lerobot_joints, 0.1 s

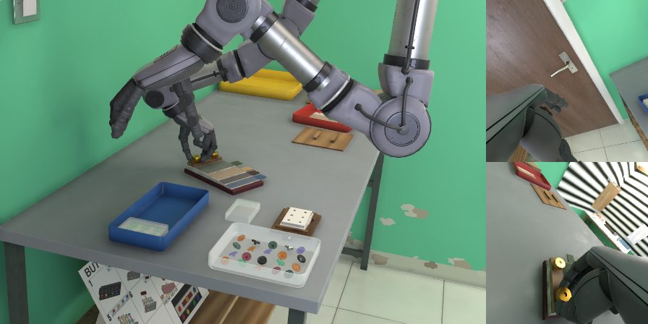R joints 25 0 42 -8 -103 168, 386 -329 48, 0 0 -100, -97 -22 1, 17, tips 16 30 124, 22 63 126, 5 62 125, -12 43 56, -28 40 51. L joints -4 7 133 5 -91 5, 415 289 318, 0 0 -100, -100 0 0, 96, tips 15 12 123, 26 -105 124, 5 -106 125, -16 -106 122, -40 -102 103. Torso joints 742. Base. Camera 308 1234 626, -3 -94 -35, -100 0 6
{"right_j1.pos": 24.6, "right_j2.pos": 0.5, "right_j3.pos": 42.1, "right_j4.pos": -7.9, "right_j5.pos": -103.1, "right_j6.pos": 167.5, "right_grip.pos": 18, "right_thumb_x.pos": 15.6, "right_thumb_y.pos": 29.8, "right_thumb_z.pos": 124.2, "right_index_x.pos": 21.8, "right_index_y.pos": 62.7, "right_index_z.pos": 125.9, "right_middle_x.pos": 5.0, "right_middle_y.pos": 61.5, "right_middle_z.pos": 125.2, "right_ring_x.pos": -11.7, "right_ring_y.pos": 42.5, "right_ring_z.pos": 55.8, "right_little_x.pos": -27.8, "right_little_y.pos": 40.4, "right_little_z.pos": 50.9, "left_j1.pos": -4.0, "left_j2.pos": 6.9, "left_j3.pos": 132.6, "left_j4.pos": 5.2, "left_j5.pos": -91.4, "left_j6.pos": 4.7, "left_grip.pos": 100, "left_thumb_x.pos": 15.0, "left_thumb_y.pos": 12.0, "left_thumb_z.pos": 123.1, "left_index_x.pos": 25.9, "left_index_y.pos": -105.4, "left_index_z.pos": 124.4, "left_middle_x.pos": 5.0, "left_middle_y.pos": -106.2, "left_middle_z.pos": 125.3, "left_ring_x.pos": -16.1, "left_ring_y.pos": -106.3, "left_ring_z.pos": 121.7, "left_little_x.pos": -39.7, "left_little_y.pos": -102.0, "left_little_z.pos": 103.2, "t1.pos": 742.2, "forward.pos": 0.0, "left.pos": 0.0, "turn_left.pos": 0.0}

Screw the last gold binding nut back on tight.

{"right_j1.pos": 23.4, "right_j2.pos": -0.2, "right_j3.pos": 44.0, "right_j4.pos": -10.9, "right_j5.pos": -103.2, "right_j6.pos": 163.9, "right_grip.pos": 18, "right_thumb_x.pos": 16.1, "right_thumb_y.pos": 29.2, "right_thumb_z.pos": 124.2, "right_index_x.pos": 21.8, "right_index_y.pos": 63.8, "right_index_z.pos": 126.0, "right_middle_x.pos": 5.0, "right_middle_y.pos": 62.4, "right_middle_z.pos": 125.0, "right_ring_x.pos": -11.5, "right_ring_y.pos": 41.8, "right_ring_z.pos": 56.5, "right_little_x.pos": -27.8, "right_little_y.pos": 39.2, "right_little_z.pos": 50.9, "left_j1.pos": -4.0, "left_j2.pos": 6.9, "left_j3.pos": 132.6, "left_j4.pos": 5.2, "left_j5.pos": -91.4, "left_j6.pos": 4.7, "left_grip.pos": 100, "left_thumb_x.pos": 15.0, "left_thumb_y.pos": 12.0, "left_thumb_z.pos": 123.1, "left_index_x.pos": 25.9, "left_index_y.pos": -105.4, "left_index_z.pos": 124.4, "left_middle_x.pos": 5.0, "left_middle_y.pos": -106.2, "left_middle_z.pos": 125.3, "left_ring_x.pos": -16.1, "left_ring_y.pos": -106.3, "left_ring_z.pos": 121.7, "left_little_x.pos": -39.7, "left_little_y.pos": -102.0, "left_little_z.pos": 103.2, "t1.pos": 742.2, "forward.pos": -0.2, "left.pos": -0.2, "turn_left.pos": 0.0}
